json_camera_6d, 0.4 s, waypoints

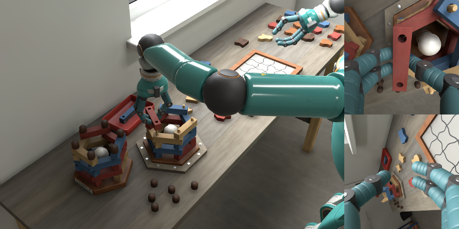R 388 -286 1458, -85 44 28, 51 62 59, 28, tips 0 -23 146, 12 22 147, -12 22 147. L -55 7 1180, -1 77 64, 93 -22 28, 14, tips 0 15 144, 12 -16 145, -12 -16 145. Base. Camera 924, 0 -76 -65
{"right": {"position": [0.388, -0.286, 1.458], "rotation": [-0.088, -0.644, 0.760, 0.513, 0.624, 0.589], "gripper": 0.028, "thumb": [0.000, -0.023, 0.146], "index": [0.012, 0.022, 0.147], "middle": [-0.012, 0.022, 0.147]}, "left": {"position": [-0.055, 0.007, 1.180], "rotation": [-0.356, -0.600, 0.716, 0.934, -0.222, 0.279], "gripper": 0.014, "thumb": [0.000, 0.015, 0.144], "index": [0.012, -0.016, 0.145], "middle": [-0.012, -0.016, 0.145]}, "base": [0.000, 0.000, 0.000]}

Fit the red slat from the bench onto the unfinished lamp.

{"right": {"position": [0.388, -0.286, 1.458], "rotation": [-0.088, -0.644, 0.760, 0.513, 0.625, 0.589], "gripper": 0.028, "thumb": [0.000, -0.023, 0.145], "index": [0.012, 0.022, 0.147], "middle": [-0.012, 0.022, 0.147]}, "left": {"position": [-0.055, 0.009, 1.182], "rotation": [-0.355, -0.600, 0.716, 0.935, -0.221, 0.278], "gripper": 0.000, "thumb": [0.000, -0.009, 0.130], "index": [0.012, 0.005, 0.136], "middle": [-0.012, 0.006, 0.136]}, "base": [0.000, 0.000, 0.000]}
